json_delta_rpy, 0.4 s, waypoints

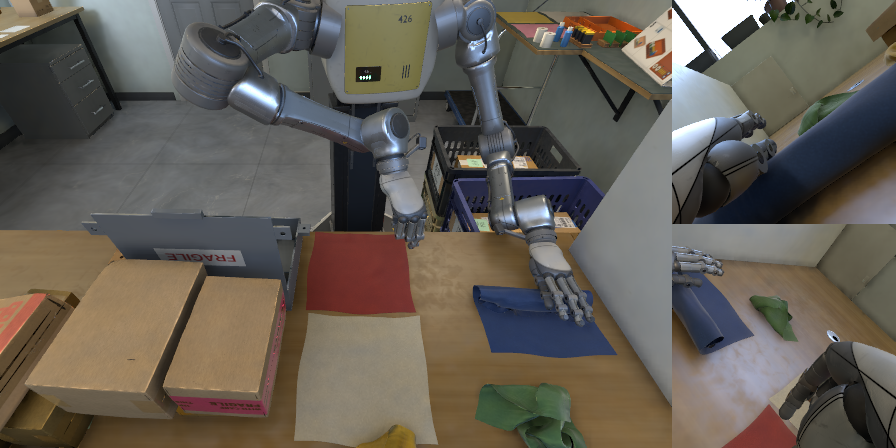R 548 -43 133, 0 0 -100, 98 18 0, 23, tips 14 23 134, 16 78 135, 7 47 80, -11 43 71. L 696 250 -2, 55 -12 -83, -81 17 -56, 40, tips 30 -104 102, 29 -155 104, 5 -165 110, -19 -156 105. Base. Camera 1056 -273 682, -72 10 -69, 15 99 -1

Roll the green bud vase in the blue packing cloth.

{"right": {"position": {"x": -0.2, "y": 0.1, "z": 0.1}, "thumb": {"thumb_x": 0.2, "thumb_y": -0.7, "thumb_z": 0.0}, "index": {"index_x": -0.1, "index_y": 0.1, "index_z": 0.0}, "middle": {"middle_x": -0.1, "middle_y": -0.3, "middle_z": 0.0}, "ring": {"ring_x": 0.0, "ring_y": 0.0, "ring_z": 0.1}}, "left": {"position": {"x": 18.4, "y": -3.7, "z": -1.3}, "rotation": {"roll": 0.1, "pitch": 0.0, "yaw": 0.0}, "grip": 0.42, "thumb": {"thumb_x": -0.9, "thumb_y": 3.5, "thumb_z": 4.6}, "index": {"index_x": 0.1, "index_y": 0.0, "index_z": 0.0}, "middle": {"middle_x": 0.0, "middle_y": -0.1, "middle_z": -0.1}, "ring": {"ring_x": -0.1, "ring_y": -0.1, "ring_z": -0.1}}}
